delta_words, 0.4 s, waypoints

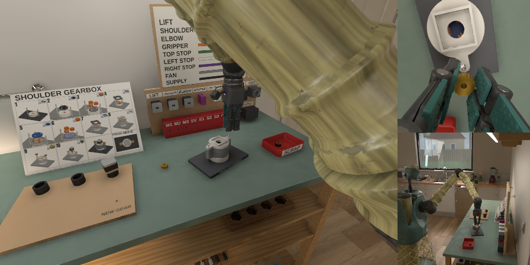R 111 310 641, 0 100 0, -18 0 98, 21. Camera 1263, -2 47 88, 100 3 0

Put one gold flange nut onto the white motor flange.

R left 6 down 9 near 4 cw 1 close 7
